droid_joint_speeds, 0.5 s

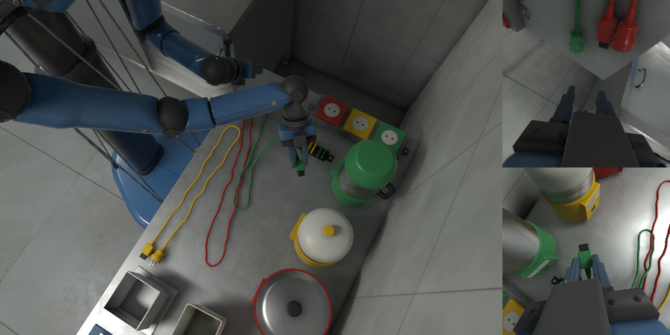R joints -44 43 53 -34 -96 89, 592 99 125, 37 -43 -83, -76 -65 0, 25. L joints -14 -21 131 -44 -108 -71, 313 310 109, 11 66 -74, -92 -22 -33, 42. Torso joints 711. Base. Camera 701 -285 1174, -20 27 -94, 86 51 -4

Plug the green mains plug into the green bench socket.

[0.32, -0.31, 0.42, 0.00, -0.06, -0.09, 0.89, -0.26, 0.47, -0.71, -0.04, -0.05, 0.32, 0.55, 0.000, 0.000, 0.000, 0.000]
